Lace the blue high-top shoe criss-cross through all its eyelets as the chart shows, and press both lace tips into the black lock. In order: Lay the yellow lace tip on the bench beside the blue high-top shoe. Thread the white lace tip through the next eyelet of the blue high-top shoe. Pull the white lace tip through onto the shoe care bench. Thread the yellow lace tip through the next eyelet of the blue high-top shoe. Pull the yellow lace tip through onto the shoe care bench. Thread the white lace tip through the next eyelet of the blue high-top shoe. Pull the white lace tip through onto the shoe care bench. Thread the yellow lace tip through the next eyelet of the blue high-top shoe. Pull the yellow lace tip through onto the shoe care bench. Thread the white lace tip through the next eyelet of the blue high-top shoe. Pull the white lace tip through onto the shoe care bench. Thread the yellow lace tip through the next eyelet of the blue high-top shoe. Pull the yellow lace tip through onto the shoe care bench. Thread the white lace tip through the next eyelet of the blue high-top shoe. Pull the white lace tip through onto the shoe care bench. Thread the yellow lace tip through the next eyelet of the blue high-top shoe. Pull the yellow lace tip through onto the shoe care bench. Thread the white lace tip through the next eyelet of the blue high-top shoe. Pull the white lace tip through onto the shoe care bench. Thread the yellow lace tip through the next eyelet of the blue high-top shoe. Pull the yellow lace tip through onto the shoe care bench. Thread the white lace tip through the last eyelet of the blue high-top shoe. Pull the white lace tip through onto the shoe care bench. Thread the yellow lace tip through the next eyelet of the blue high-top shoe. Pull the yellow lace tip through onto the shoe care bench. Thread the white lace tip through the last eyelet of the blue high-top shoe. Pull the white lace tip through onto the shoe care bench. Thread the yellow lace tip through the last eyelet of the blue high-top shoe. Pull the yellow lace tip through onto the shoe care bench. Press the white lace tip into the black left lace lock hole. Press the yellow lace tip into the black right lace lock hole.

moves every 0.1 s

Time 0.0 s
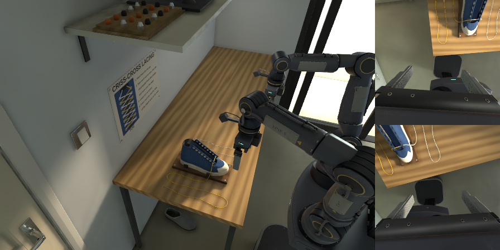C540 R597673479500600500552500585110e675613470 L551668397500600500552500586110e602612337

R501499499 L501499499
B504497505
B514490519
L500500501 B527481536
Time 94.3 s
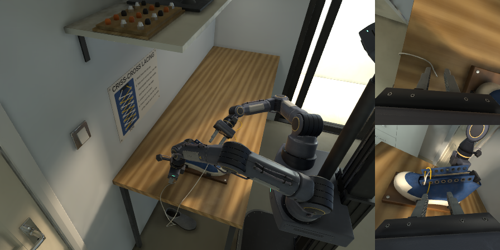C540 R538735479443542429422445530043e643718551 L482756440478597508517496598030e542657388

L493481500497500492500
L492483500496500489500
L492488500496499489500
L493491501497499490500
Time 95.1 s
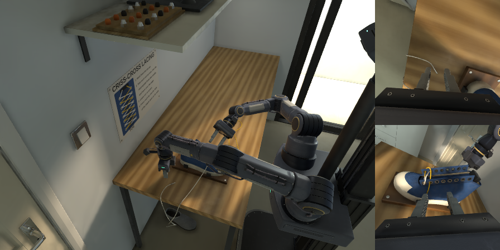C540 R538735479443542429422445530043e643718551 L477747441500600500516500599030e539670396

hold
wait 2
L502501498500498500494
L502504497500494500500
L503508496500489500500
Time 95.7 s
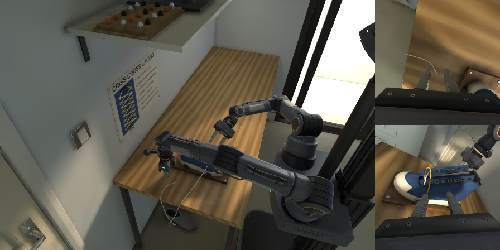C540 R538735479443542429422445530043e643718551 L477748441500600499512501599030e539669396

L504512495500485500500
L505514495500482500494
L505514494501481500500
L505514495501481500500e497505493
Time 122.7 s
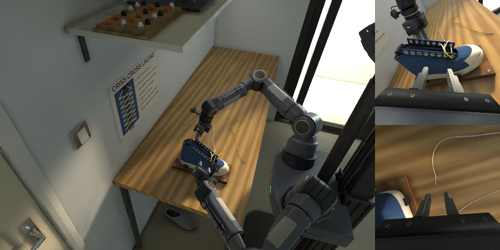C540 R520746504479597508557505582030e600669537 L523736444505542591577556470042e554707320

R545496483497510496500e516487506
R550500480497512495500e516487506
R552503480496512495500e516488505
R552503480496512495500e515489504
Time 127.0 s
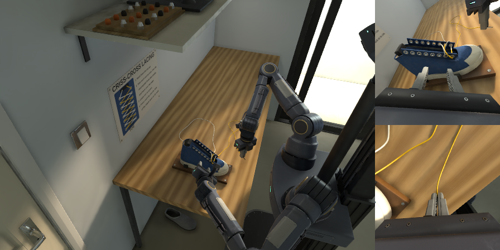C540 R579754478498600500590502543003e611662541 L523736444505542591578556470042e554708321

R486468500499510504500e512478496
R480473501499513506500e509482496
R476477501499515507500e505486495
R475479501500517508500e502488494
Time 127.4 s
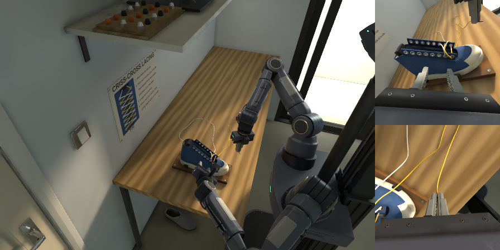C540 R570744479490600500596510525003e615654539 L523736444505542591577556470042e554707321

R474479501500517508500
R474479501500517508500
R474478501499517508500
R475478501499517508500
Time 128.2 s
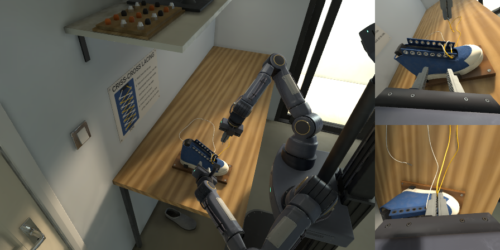C540 R549728480472596508594530480003e613645532 L523736444505542591578556470042e554708321

R477487494500513506500
R477494486500509505500
R478500480500506503500
R480507474e476483465
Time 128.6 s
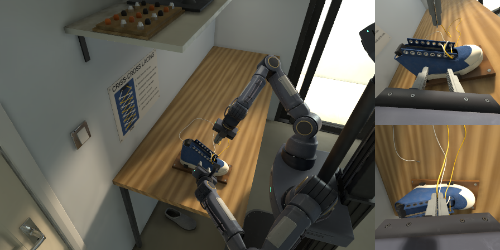C540 R539725474467594513587535467003e604645527 L523736444505542591578556470042e554707321

R482510472e482466448
R485507475e488468449
R488506481e490482463
R492504490e493492478
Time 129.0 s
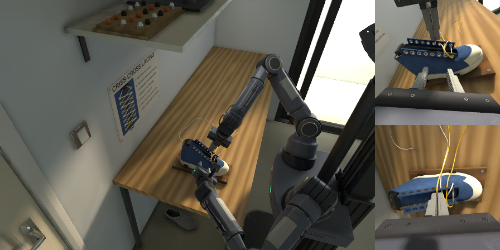C540 R532729465467593513587536467003e598634508 L523736444505542591578556470042e554707320

R496503495e495497490
hold
hold
R501499500
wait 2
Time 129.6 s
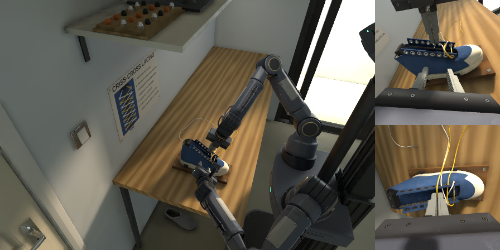C540 R531730464467593513587536467003e596634505 L523736444505542591578556470042e554707320

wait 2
R501500501 L501499501500500500494
R500502501
R498504502
R497506502 L501500500500500501494
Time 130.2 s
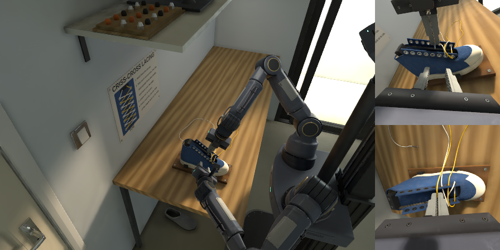C540 R530731464467593513587536467003e596634505 L523736444505542591578556470030e554707321

R498508502e496500493
R500509501e498495487 L502499500500500500494
R502508499e500491482
R505507499e501489481 L501499500500500500494
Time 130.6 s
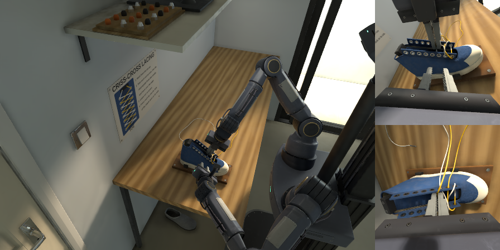C540 R530735464467593513587536467003e595633501 L523736444505541591577556471018e554707320

R505504499e502491484
R504502499e502494489 L501500501500500500495
Re501498495 L503500505
L505499509
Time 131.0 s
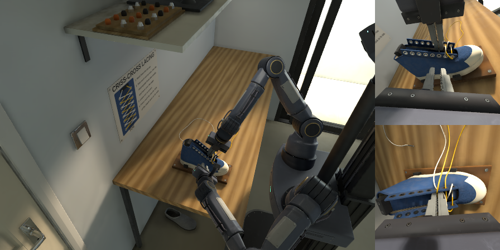C540 R531736464467593513587536467003e596630496 L524736445505541591578556471013e554708321

R501500500 L507499514
R500500498 L509499518500501500500
R499499495e497499494 L509500517
R499499493e497499491 L507500514
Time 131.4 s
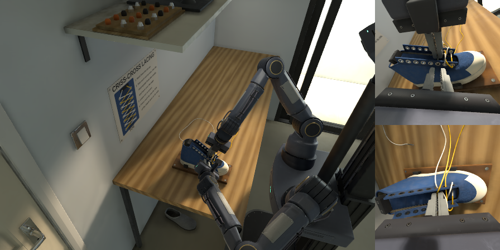C540 R531736462467593513587536467003e595630495 L526736452506541591577556470013e550706325

R499499492e497499491 L505499509
R498500493e497500493 L503499506500500501500
R498499494
R499499496 L501500502
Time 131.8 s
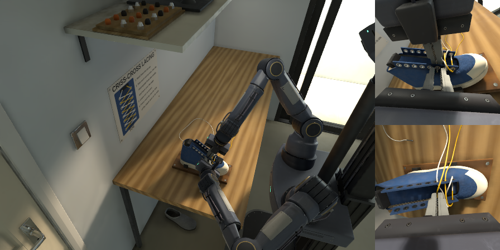C540 R529736460467593513587536467003e594629491 L527736454505541591577556470013e549704327

R501499498 L501499501
hold
L501499500500500500496
hold
L501499500500500500496
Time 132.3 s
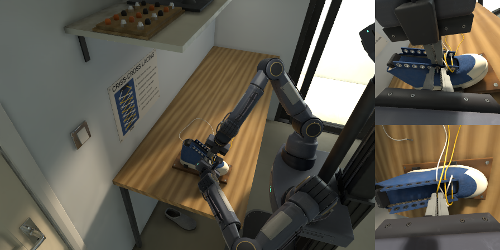C540 R530736459467593513587536467003e594629491 L527736454505541591577556470013e549704327

hold
L501499500500500500497
hold
L501500501
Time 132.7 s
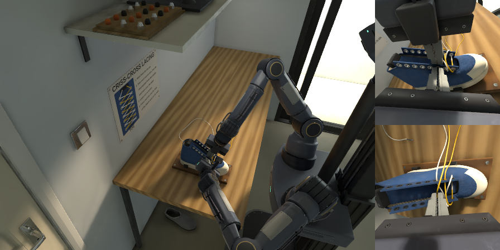C540 R530736459467593513587536467003e594629491 L527736454505541591577556470003e549704327

L501500501500500500497
hold
hold
R501499500500500500510 L501499500500500500504
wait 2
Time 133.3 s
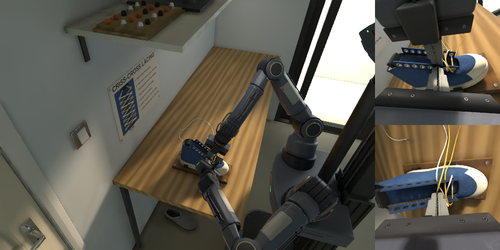C540 R529736459467593513587536467003e594630491 L527736454505541591577556470002e549705327

hold
hold
R503499503 L501500498
R504498506 L500500495
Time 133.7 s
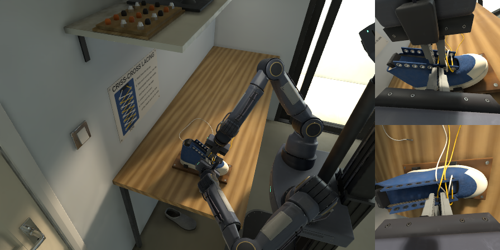C540 R530736459467593513587536467013e594629491 L527736454505541591577556470002e549705327

R506497509 L498499490
R507497511 L496497486499500500500
R507497510 L493491478496499500500
R505497507 L493485471492498500500
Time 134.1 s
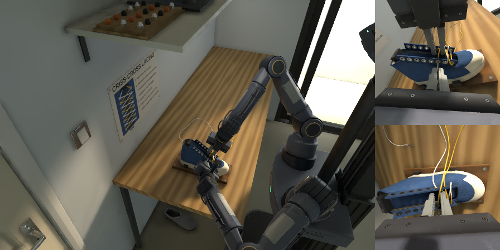C540 R532735463467593513587536467013e597628493 L525735448505543590577555469002e552704323

R503498504 L493478464489497499500
L493473461486496498500
L493469459484496498500
L493467458483496498500
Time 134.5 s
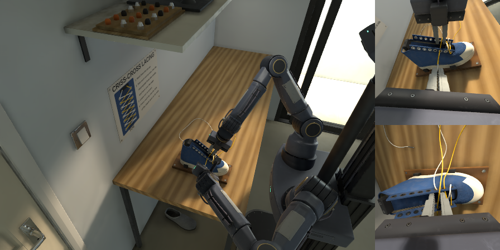C540 R532734464467593513587536467013e597627494 L521725432501559581580548464002e557683316

L493467458484496498500
L493466457483495498500e521454497
L493466456483495498500
L493465455482495497500
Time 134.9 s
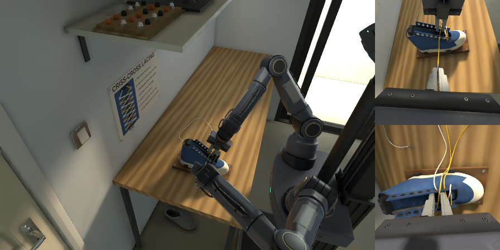C540 R532734464467593513587536467013e597628494 L518711414498576565584536460002e567663314

L494465456483496497500
L494465456483496498500
L493464454482496498500
L493464454482495498500
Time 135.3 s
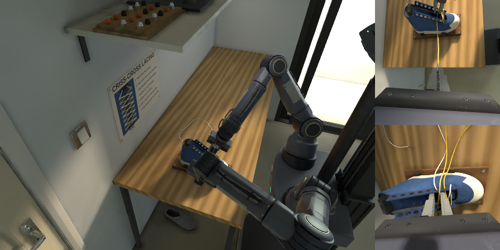C540 R532734464467593513587536467013e597628494 L515697395497590544587524458002e575648317

L493464455482495497500e508476514
L493464454482495497500e505480515
L493465455483496498500e502483515
L493464455483496499500e501485516
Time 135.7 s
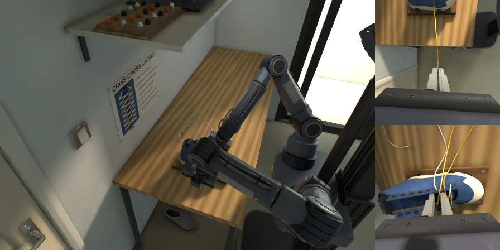C540 R532735464467593513587536467013e597628494 L512683377498598521591511460002e578638323

L494464454483496500500e500486515
L494465453484496502500e502488513
L494465452485497505500e507487509
L494467453486498509500e513487506
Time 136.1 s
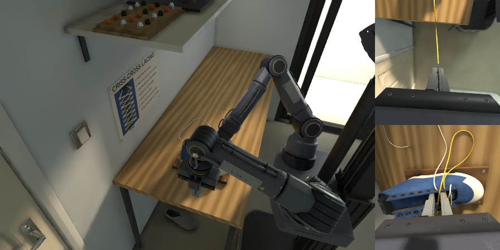C540 R532734464467593513587536467013e597628494 L508668358494600500593505463002e580633327

L493467451486498513500e520486503
L493467449487499515500
L493466450487500515500
L494466452487500515500
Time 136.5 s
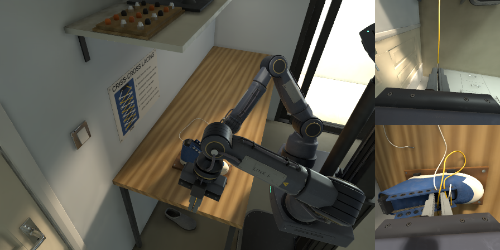C540 R532734464467593513587536467013e597628494 L505655337476595482591516462002e590627329

L494466452488500515500
L494466452488500515500e523491503
L494465451488500516500e521492503
L494465453488500516500e519493503
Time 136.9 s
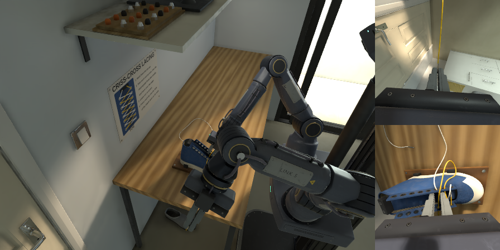C540 R532734464467593513587536467013e597627494 L502641317456584467586529459002e599623330

L495465453487500515500e517495503
L495466454488500515500
R503497500 L495466455489500514500
R504494499 L495466456490500513500
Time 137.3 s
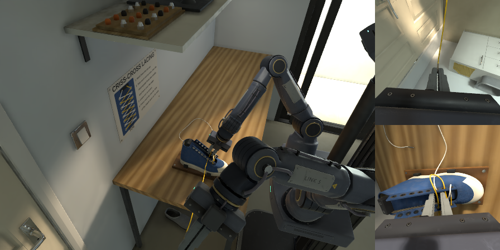C540 R533734464467593513587536467013e598627494 L499628298441567455579539453002e605621330

R507490498 L496470460492499510500
R510487498 L496474465495499507500
R511485497 L497479472497500504500
R510485497 L498484479
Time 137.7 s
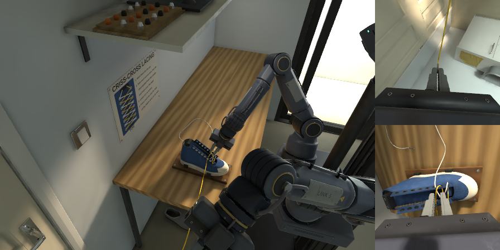C540 R535730463467593513587536467013e602625494 L497618284435557450575543450002e600625327

R508488498 L499489487
R506492499 L499493492
L501496497
hold
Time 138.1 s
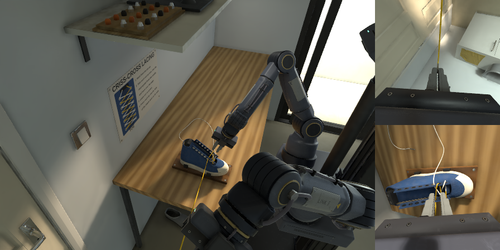C540 R538726462467593513587536467013e605623494 L496614279434556450575543450002e596627326

hold
hold
hold
hold
L502499502
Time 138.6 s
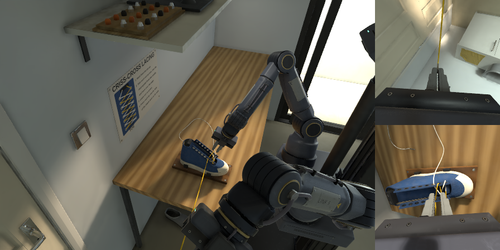C540 R538726462467593513587536467013e604623494 L496614279434556449575543450002e596627326

R502500502
L503498502
hold
R501499500
hold
